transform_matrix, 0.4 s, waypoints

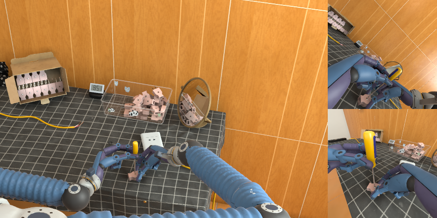R 676 -294 627, -31 57 -76, 88 47 -1, 15, tips 17 19 145, 15 61 142, 7 37 67, -9 32 59. L 664 -276 724, 53 -85 4, -85 -53 -6, 9, tips 16 -28 144, 22 -54 143, 7 -52 142, -9 -29 61. Camera -521 -616 1936, 76 15 -64, 22 -97 3
right matrix: -0.358 0.881 -0.309 0.676 0.676 0.473 0.565 -0.294 0.644 -0.006 -0.765 0.627; gripper: 0.015; thumb: 0.017 0.019 0.145; index: 0.015 0.061 0.142; middle: 0.007 0.037 0.067; ring: -0.009 0.032 0.059
left matrix: -0.076 -0.846 0.528 0.664 0.002 -0.530 -0.848 -0.276 0.997 -0.063 0.042 0.724; gripper: 0.009; thumb: 0.016 -0.028 0.144; index: 0.022 -0.054 0.143; middle: 0.007 -0.052 0.142; ring: -0.009 -0.029 0.061

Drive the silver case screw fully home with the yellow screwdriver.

right matrix: -0.359 0.881 -0.308 0.676 0.676 0.473 0.565 -0.294 0.643 -0.006 -0.766 0.627; gripper: 0.001; thumb: 0.014 0.028 0.145; index: 0.016 0.052 0.139; middle: 0.007 0.037 0.066; ring: -0.009 0.033 0.059
left matrix: -0.081 -0.833 0.548 0.664 0.004 -0.550 -0.835 -0.276 0.997 -0.065 0.048 0.722; gripper: 0.000; thumb: 0.019 -0.054 0.142; index: 0.020 -0.038 0.136; middle: 0.006 -0.042 0.137
